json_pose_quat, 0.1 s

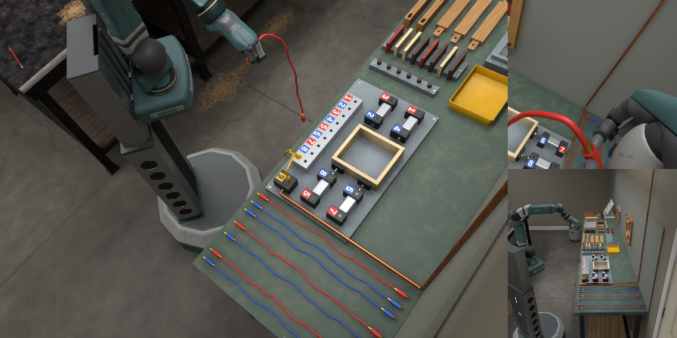R 362 -296 1356, 15 11 -98, 47 -88 -3, 2, tips 14 34 107, 19 57 110, 6 45 63. Base. Camera 327 -1014 2100, -3 50 -87, 96 -22 -16
{"arm": {"position": [0.362, -0.296, 1.356], "rotation": [0.036, -0.966, -0.240, -0.086], "gripper": 0.002, "thumb": [0.014, 0.034, 0.107], "index": [0.019, 0.057, 0.110], "middle": [0.006, 0.045, 0.063]}, "base": [0.000, 0.000, 0.000]}

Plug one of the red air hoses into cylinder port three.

{"arm": {"position": [0.399, -0.260, 1.356], "rotation": [0.035, -0.952, -0.291, -0.094], "gripper": 0.000, "thumb": [0.019, 0.058, 0.090], "index": [0.025, 0.029, 0.085]}}
